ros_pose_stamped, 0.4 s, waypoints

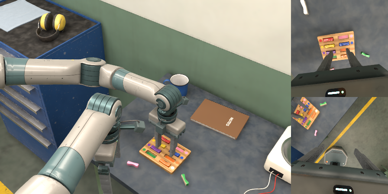R 603 -2 1071, 0 0 -100, 0 -100 0, 128. L 748 245 899, 0 0 -100, 83 -55 0, 55. Camera 768 -564 1889, -8 74 -67, 99 10 -1
right_pose: {position: {x: 0.6028, y: -0.0024, z: 1.0709}, orientation: {x: 1.000, y: 0.000, z: -0.001, w: 0.001}}
right_gripper: {position: 0.1280}
left_pose: {position: {x: 0.7483, y: 0.2446, z: 0.8987}, orientation: {x: -0.881, y: -0.473, z: 0.002, w: 0.001}}
left_gripper: {position: 0.0549}

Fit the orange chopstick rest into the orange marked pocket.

right_pose: {position: {x: 0.6028, y: -0.0024, z: 1.0710}, orientation: {x: 1.000, y: 0.000, z: 0.000, w: 0.001}}
left_pose: {position: {x: 0.7508, y: 0.2026, z: 0.8898}, orientation: {x: -0.881, y: -0.474, z: 0.001, w: 0.001}}
